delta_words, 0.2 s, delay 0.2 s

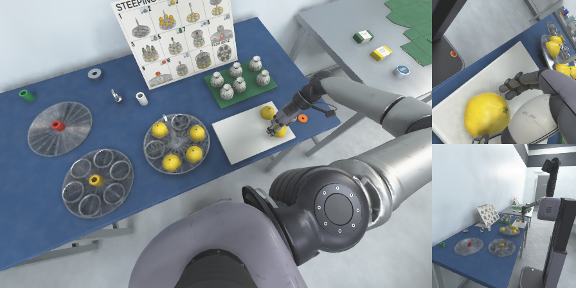R 234 610 320, 0 100 0, -87 0 -49, 63, tips 13 2 104, 20 77 106, 5 77 105, -8 34 55. Base. Head -24 67. Camera 643, 0 92 39, 100 0 0

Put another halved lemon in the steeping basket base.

R down 4 near 1 tipaway 0 close 12t500507500i500496500m500492500r500500499 B500500500
